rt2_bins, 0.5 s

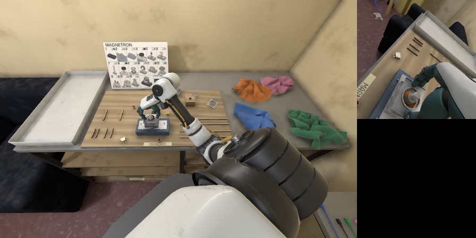R 463 -223 128, -2 2 -100, 64 76 1, 50, tips 15 15 124, 23 75 125, 6 85 126, -10 42 56, -22 42 51. Base. Head -41 53. Camera 48 -53 677, 45 -39 -80, -65 -76 0

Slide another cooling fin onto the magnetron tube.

0 128 128 121 128 128 128 162 128 128 128 128 128 128 128 128 128 128 128 128 128 128 128 128 128 128 128 128
